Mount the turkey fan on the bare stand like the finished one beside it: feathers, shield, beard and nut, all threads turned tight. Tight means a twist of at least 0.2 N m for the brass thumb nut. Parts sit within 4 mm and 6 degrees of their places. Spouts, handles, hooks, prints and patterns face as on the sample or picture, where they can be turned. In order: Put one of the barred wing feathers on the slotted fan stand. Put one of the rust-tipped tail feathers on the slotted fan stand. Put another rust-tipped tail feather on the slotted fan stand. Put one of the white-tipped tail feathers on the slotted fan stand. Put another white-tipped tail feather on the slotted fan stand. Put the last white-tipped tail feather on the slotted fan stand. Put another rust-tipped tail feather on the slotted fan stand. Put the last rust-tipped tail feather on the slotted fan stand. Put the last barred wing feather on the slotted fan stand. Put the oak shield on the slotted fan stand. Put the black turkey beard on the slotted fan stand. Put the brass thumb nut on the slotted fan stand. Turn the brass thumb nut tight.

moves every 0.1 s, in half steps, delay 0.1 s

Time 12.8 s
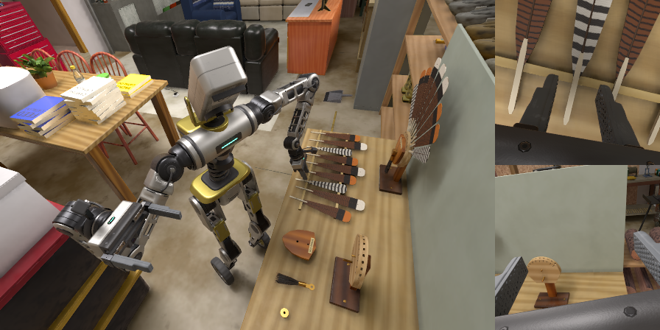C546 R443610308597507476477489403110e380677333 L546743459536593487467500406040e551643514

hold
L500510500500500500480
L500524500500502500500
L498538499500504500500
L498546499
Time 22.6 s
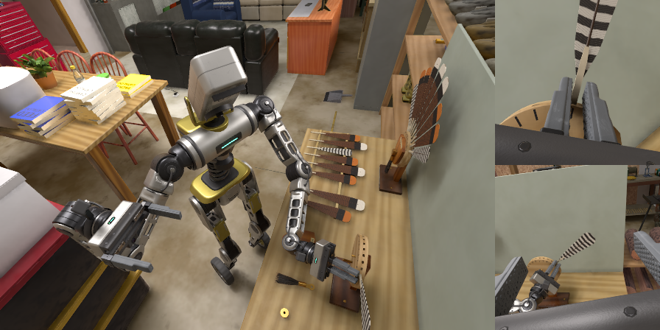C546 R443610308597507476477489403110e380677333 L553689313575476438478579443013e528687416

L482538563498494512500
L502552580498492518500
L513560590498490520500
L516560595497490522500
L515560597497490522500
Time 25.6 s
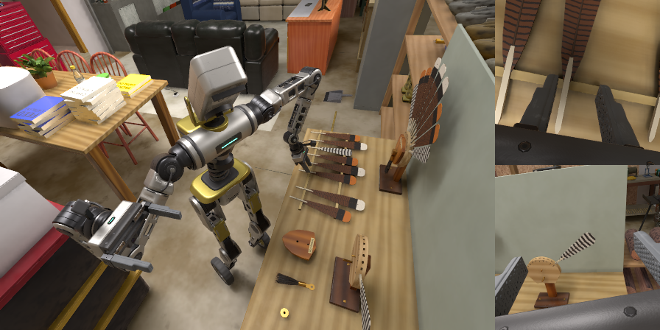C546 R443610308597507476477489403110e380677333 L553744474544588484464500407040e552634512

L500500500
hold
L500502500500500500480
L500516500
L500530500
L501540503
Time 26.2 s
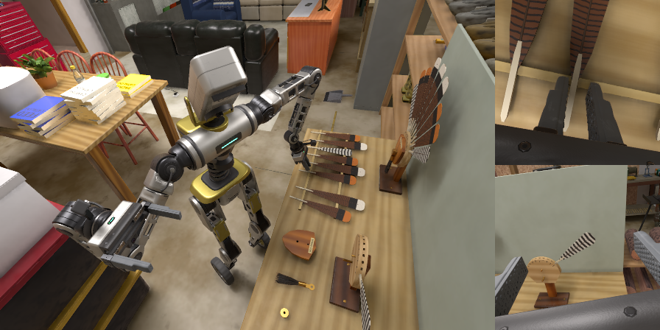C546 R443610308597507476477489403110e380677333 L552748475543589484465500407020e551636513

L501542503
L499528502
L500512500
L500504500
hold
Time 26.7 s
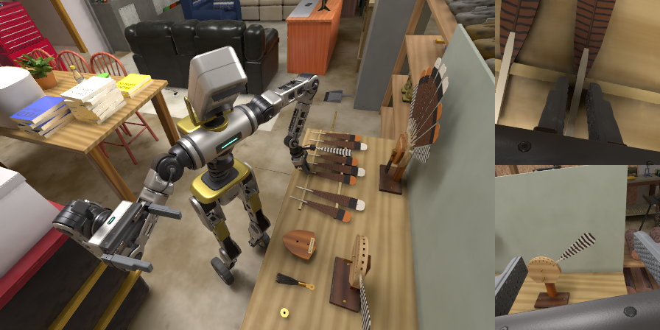C546 R443610308597507476477489403110e380677333 L553754476543589484464500407020e550643514

hold
L500500500500500500480
hold
hold
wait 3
L500488500
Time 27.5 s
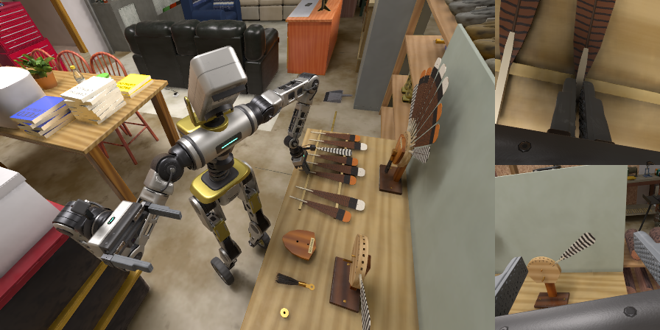C546 R443610308597507476477489403110e380677333 L553754476543589484464500407006e550643514

L499476497
L500468487499502496500
L502464473499504489500
L504468447500506481500
L506474422500508473500
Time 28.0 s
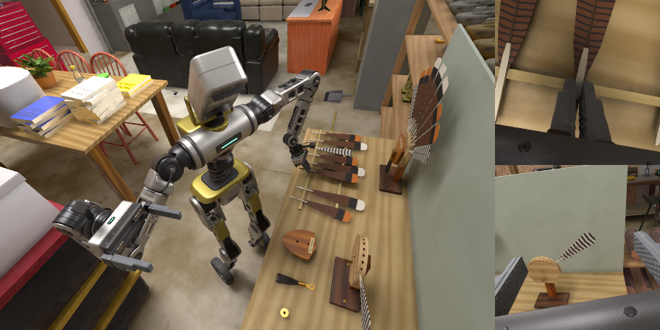C546 R443610308597507476477489403110e380677333 L553747471547586483462502407006e551639513

L504478407500510466500
L504478401499512464500
L504476396499512464500
L504472394499512464500
L502470394499512464500e473610460
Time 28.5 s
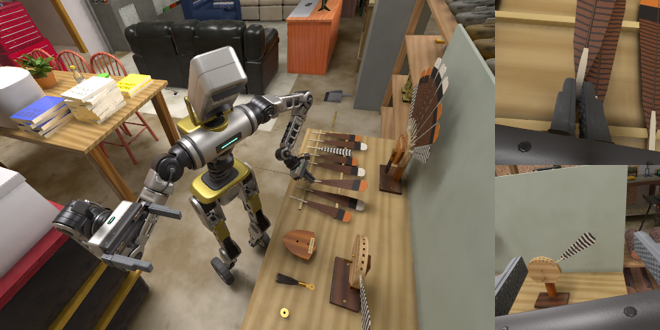C546 R443610308597507476477489403110e380677333 L554740445570568476456514411006e545664514

L502468394499514464500
L500466393500514466500
L500464395500512468500
L500460395498510468500
L500460395500510468500
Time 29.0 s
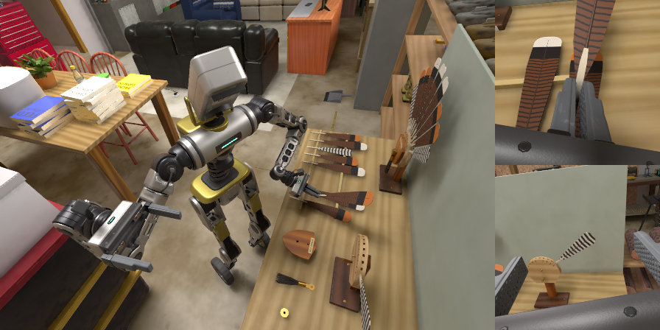C546 R443610308597507476477489403110e380677333 L554731415585542467453529416006e538691500

L498458394500512468500
L499456397499512470500
L499456399500510473500
L499454397500510473500
L497452398498510474500
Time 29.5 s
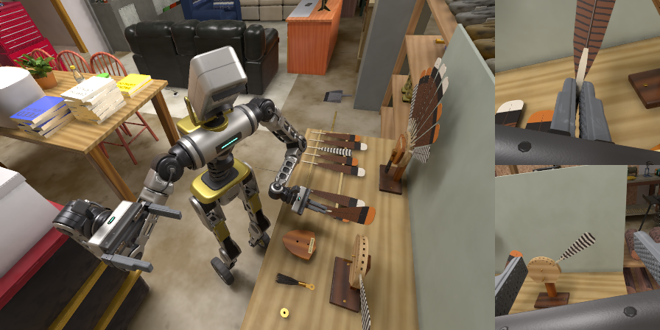C546 R443610308597507476477489403110e380677333 L553719387590517459456542420006e535703477

L496450400500510475500
L496448400500510475500
L498448401499510477500
L497446403499510477500
L497446403501508477500e503478419
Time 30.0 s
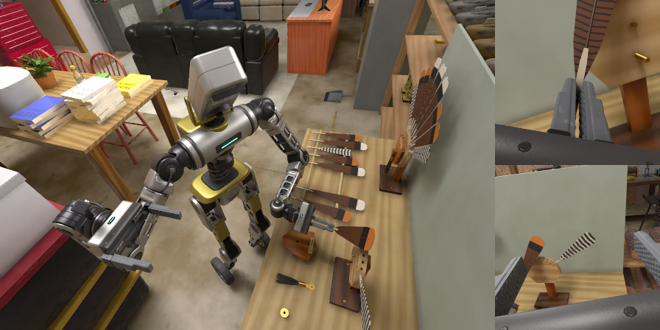C546 R443610308597507476477489403110e380677333 L552704359587495451460551424006e533704454

L495444404500508479500
L495444404500508479500
L496442406500508479500
L496442406500508481500
L496440406499508483500
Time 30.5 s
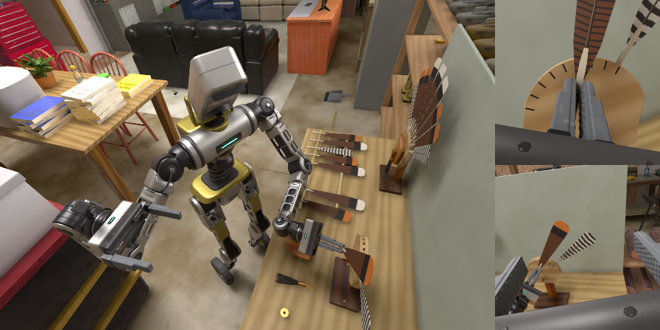C546 R443610308597507476477489403110e380677333 L551688332581477446467559426006e532697432

L497442409499508483500
L501448418500506485500
L505456432500506487500
L514474456501504492500
L522496478
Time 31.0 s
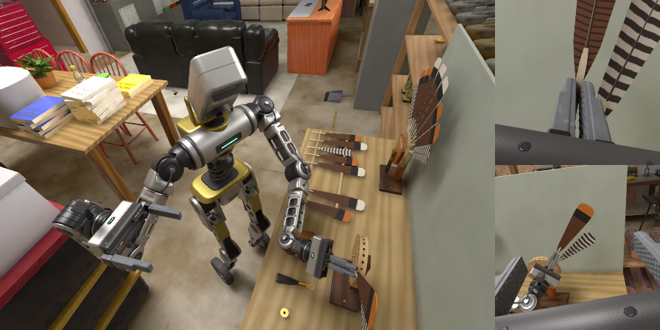C546 R443610308597507476477489403110e380677333 L551674311573465442472563427006e526685413

L523508493500502500500
L518512502
L512514508
L507514511
L505512510
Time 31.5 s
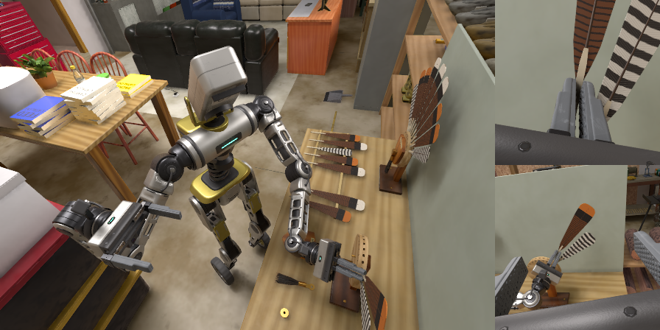C546 R443610308597507476477489403110e380677333 L555676310572465441472563428006e527683412

L504510508
L501506504
hold
L500502500
hold
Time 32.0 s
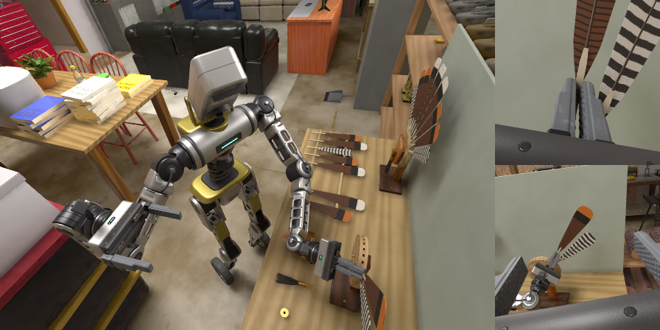C546 R443610308597507476477489403110e380677333 L556678311572464441472563428006e527684414

L499502502
L502510507
L506520514
L506526521
L506526521
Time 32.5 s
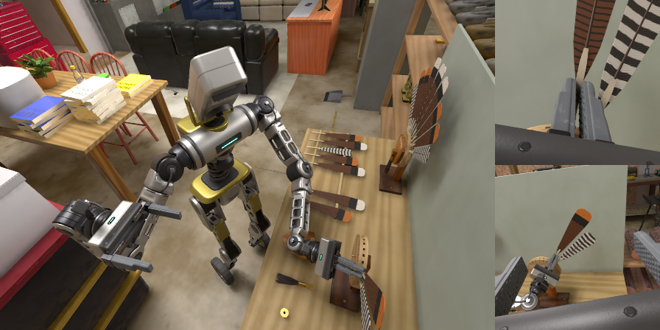C546 R443610308597507476477489403110e380677333 L557681313572464441472563428006e528685415

L504520514
L502508507500498500510
L499504504500498500507
L499502502
hold
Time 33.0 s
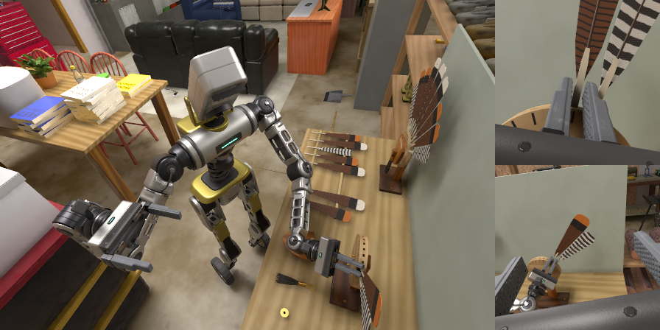C546 R443610308597507476477489403110e380677333 L558685316573464441472563427013e529687417

hold
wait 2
L486498504
L471500512
L464508526501500504500
L466518540501498511527
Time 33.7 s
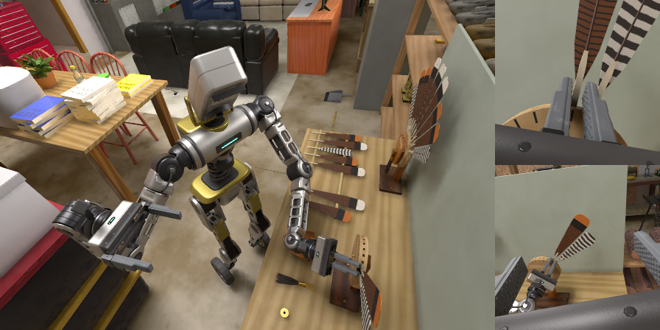C546 R443610308597507476477489403110e380677333 L555684317573465441472563428013e529688418

L484538558502494521500
L502554572503490530500e510532554
L512560580504490535500
L512562581504490535500
L509560585504488535500
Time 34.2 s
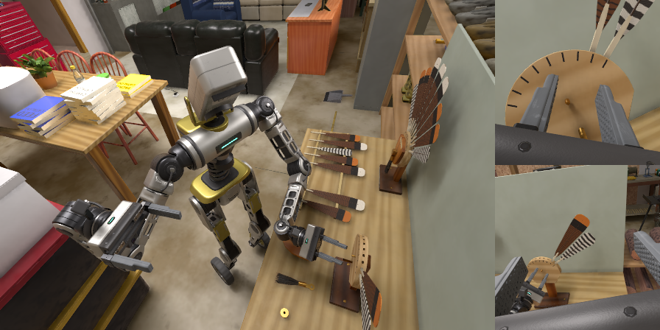C546 R443610308597507476477489403110e380677333 L552695334582484445463558427040e531697432

L507558584503488537500
L502556585503488537500
L501554584503488537500
L496552585503490537500
L494552584504490535500
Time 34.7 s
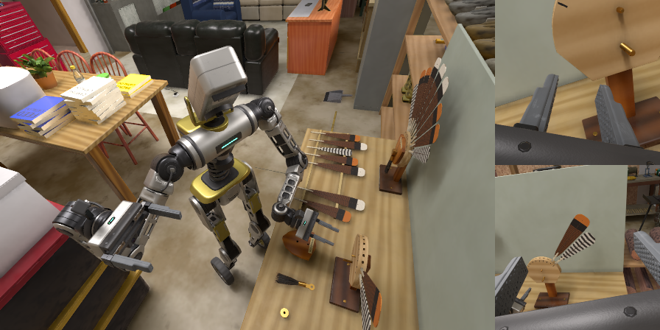C546 R443610308597507476477489403110e380677333 L553713359587519455451544425040e531705454

L490550585506488535500
L488546584505488537500
L483546585503488537500
L482544584504488535500
L480542584505490537500
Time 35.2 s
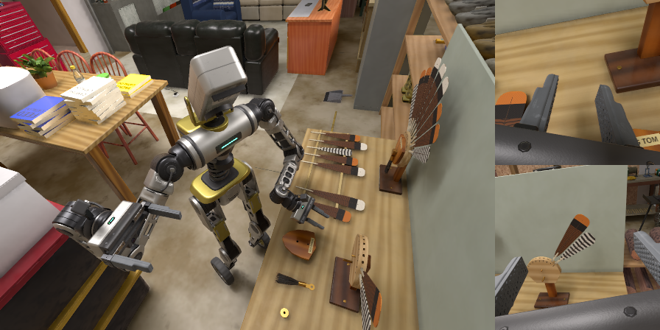C546 R443610308597507476477489403110e380677333 L550725381580547463446531421040e530707469

L475540584505490537500
L473538586504488535500
L471536585504488535500
L469534585505490537500
L467532584505490537500
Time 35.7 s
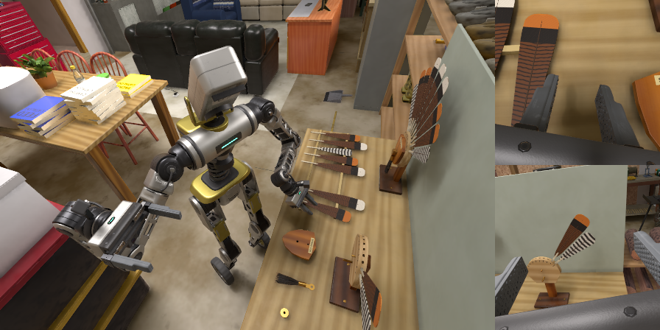C546 R443610308597507476477489403110e380677333 L543737407560575474447514417040e528702492

L464532585503488537500
L464528581504490535500
L469522566504492528500
L479514548504494520500
L488508524503496511500
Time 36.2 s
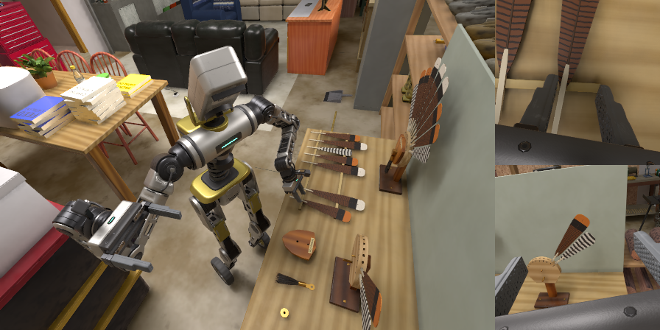C546 R443610308597507476477489403110e380677333 L535743426538591481451501413040e530692507

L496502507
L500500500500500500500
L502500501
hold
L500502500500500500480
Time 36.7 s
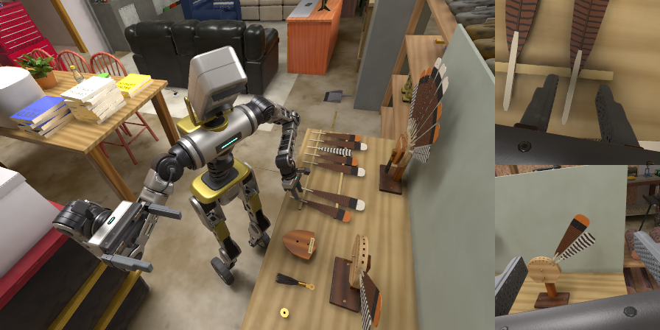C546 R443610308597507476477489403110e380677333 L533744429533592482453500412040e530689510

L500510500
L502520501500502500500
L502532501
L501540503500502500500
L499534502
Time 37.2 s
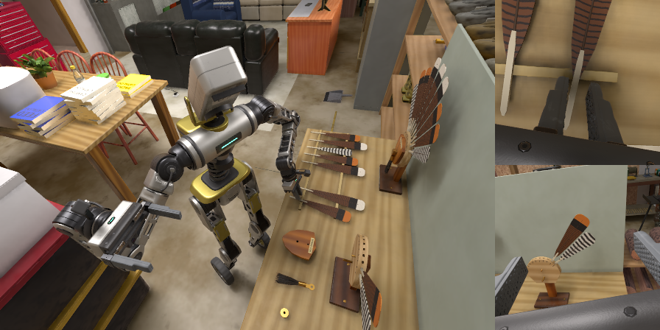C546 R443610308597507476477489403110e380677333 L533749429533592482452500412020e530690510

L500522500
L500512500
hold
L500502500
L500502500500500500480
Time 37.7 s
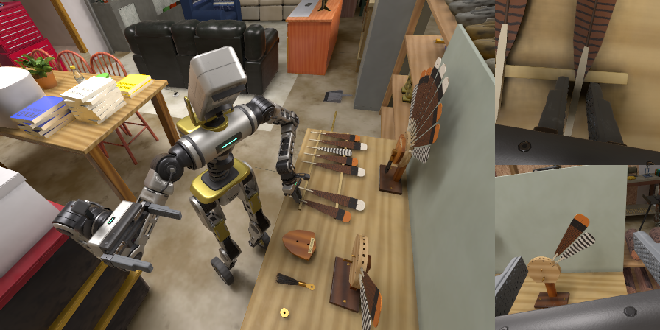C546 R443610308597507476477489403110e380677333 L534754430533592482452500412020e529690510

L500500500
hold
hold
hold
hold
L500488500
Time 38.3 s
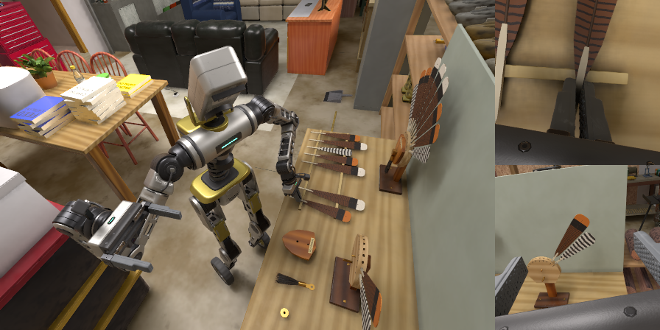C546 R443610308597507476477489403110e380677333 L534754430533592482452500412006e529690510

L501476498
L504462487499502496500
L511450472497502489500
L518442449496504480500
L523438428495504471500e489556436
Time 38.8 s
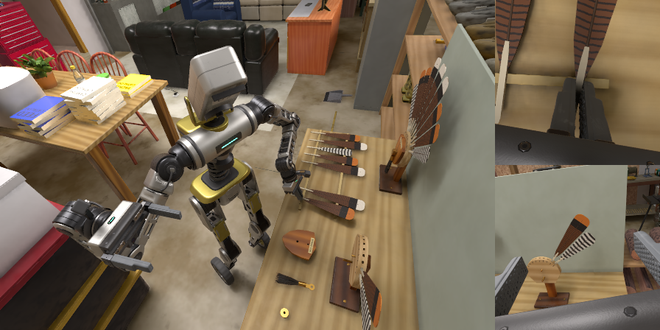C546 R443610308597507476477489403110e380677333 L535745425538590480451502413006e530691508

L528436412494504467500e488560419
L527436408494506467500e497550409
L527436408493506464500
L527436408493506464500
L526436405493506464500
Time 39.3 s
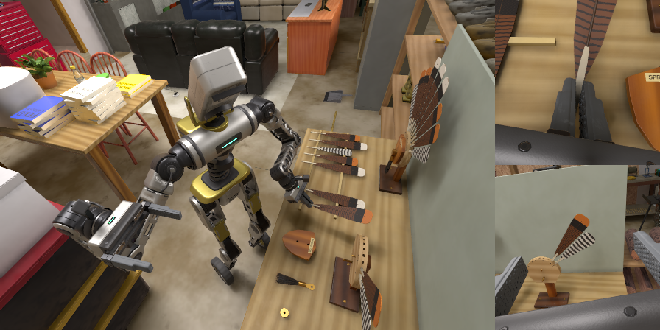C546 R443610308597507476477489403110e380677333 L543725399565570471448514415006e529706480

L524436405493506464500
L521434406493506464500
L519434407491506463500
L517436407491508463500
L517436407493508464500
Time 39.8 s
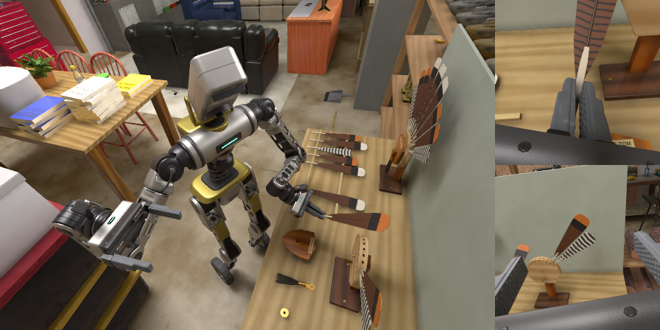C546 R443610308597507476477489403110e380677333 L548707373583541463451525417006e532705456

L516434409493506464500
L513436407493506464500
L511436407493508464500
L510436409493508464500
L508438410493508464500
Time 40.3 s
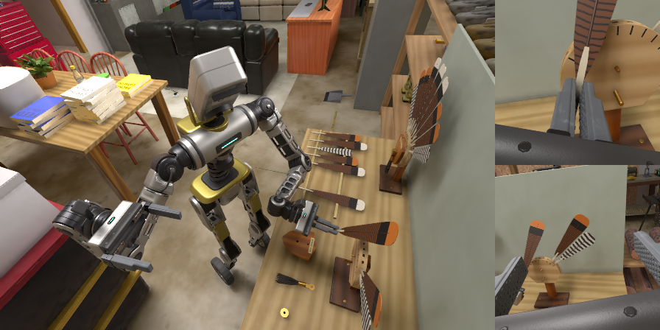C546 R443610308597507476477489403110e380677333 L551691349589511457456534417006e533700439

L506438409493508464500
L505438411491506463500
L505442413493506464500
L505448420493508468500
L507458431494506473500
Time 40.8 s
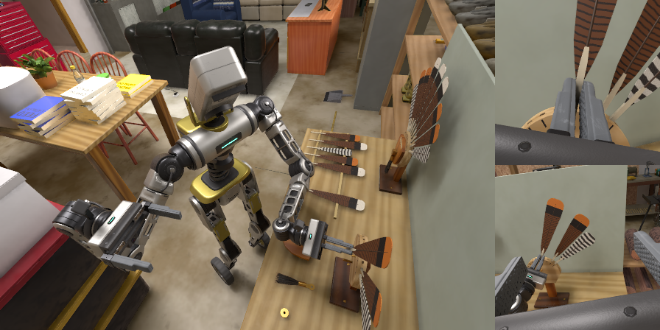C546 R443610308597507476477489403110e380677333 L552674325585477453465542416006e531689420

L515478452497504482500
L523496474499502491500
L524508491
L519514500
L513518504
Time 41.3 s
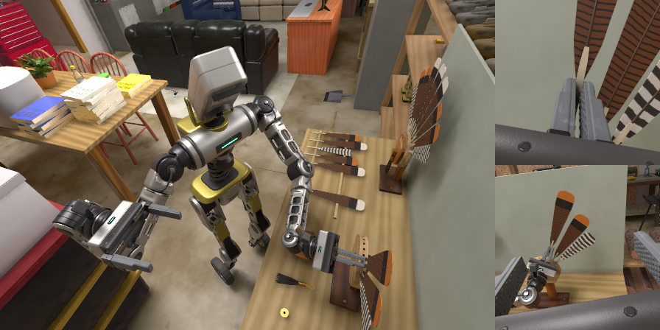C546 R443610308597507476477489403110e380677333 L557670316580465451468544416006e528682412

L506518506
L504516508
L502512507
L501508503
hold
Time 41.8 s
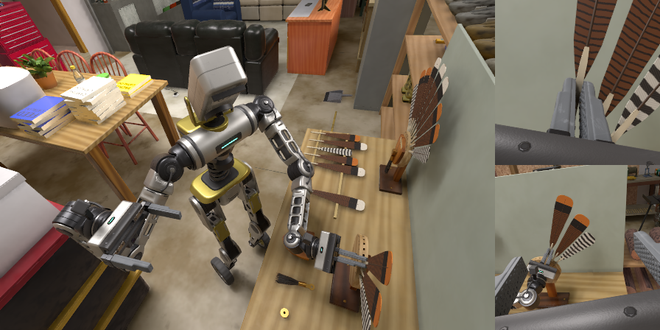C546 R443610308597507476477489403110e380677333 L558673317580465451468544416006e529683414

L501508503501500503500
hold
hold
L502504501
L503502499
L503498497
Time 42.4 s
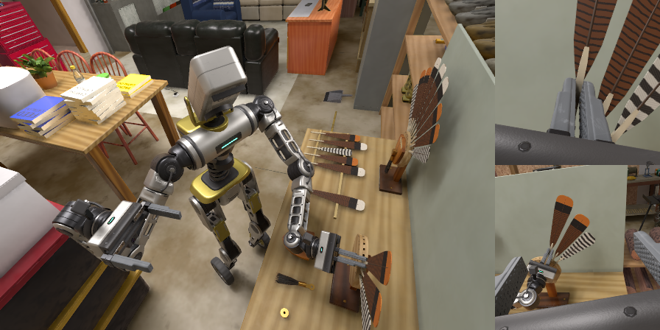C546 R443610308597507476477489403110e380677333 L558673317580465451467544416006e529683414

L503496497
L503498499
L502504501
L503506503
L501506503
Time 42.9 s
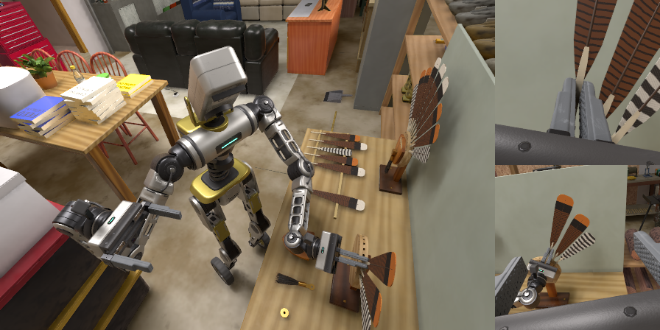C546 R443610308597507476477489403110e380677333 L559673317580466451467544416006e529683414

hold
hold
L500502500
hold
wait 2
L499502502498502493500
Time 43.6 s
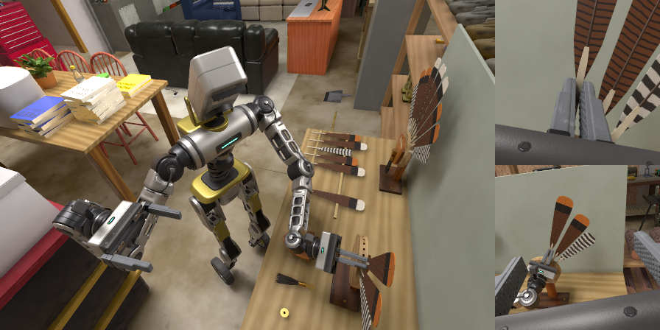C546 R443610308597507476477489403110e380677333 L559674317580466451467544416006e529683414

L496506505495506488500
L499514508
L503520509
L505526512
L506528513
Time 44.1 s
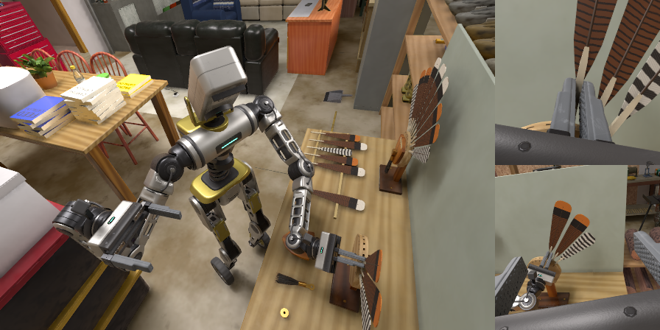C546 R443610308597507476477489403110e380677333 L559678319577461450468544416006e530685416

L506528513
L506530513502498501510
L505532512503498503507
hold
hold
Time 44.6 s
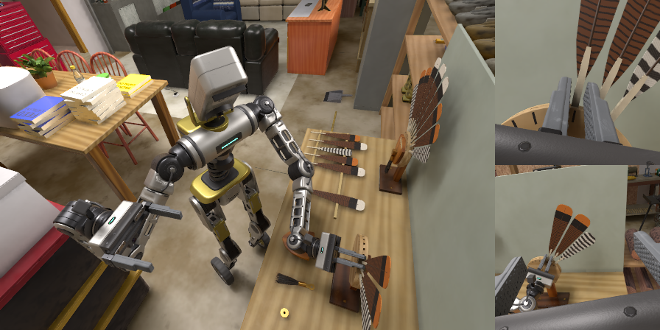C546 R444610308597507476477489403110e380677333 L560681321577461450468544416013e530686417

L500500500
hold
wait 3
L500500500
L497500501
L486500504
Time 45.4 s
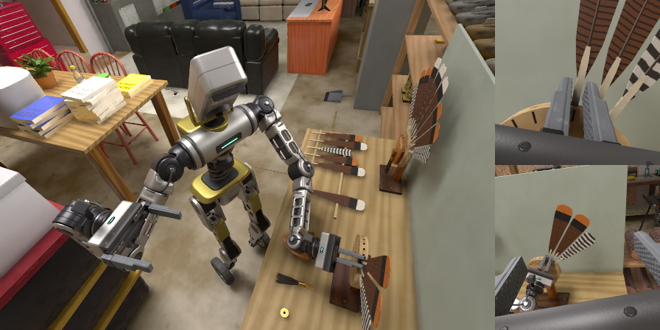C546 R443610308597507476477489403110e380677333 L560682321577461450467544416013e530686417

L474500510
L466508523501500504500
L466520535501498509527
L482540551503496518500
L502558568505494525500
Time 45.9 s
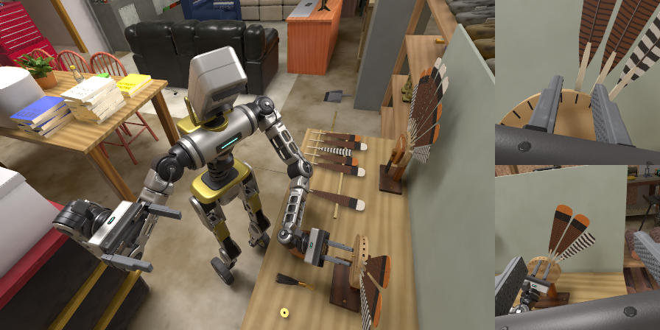C546 R443610308597507476477489403110e380677333 L552685327579466450466543416040e530690421

L515568578507494532500
L516572581508492534500
L516570583506492535500e514526567
L511568583506492535500
L511564585507492536500
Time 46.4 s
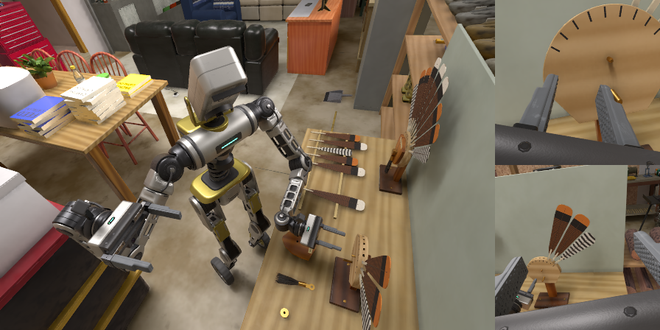C546 R443610308597507476477489403110e380677333 L556703349589495454458537417040e534699439

L507562584508492534500
L504558585506492533500
L502556585507492536500
L500552586507492536500
L495550587506492533500
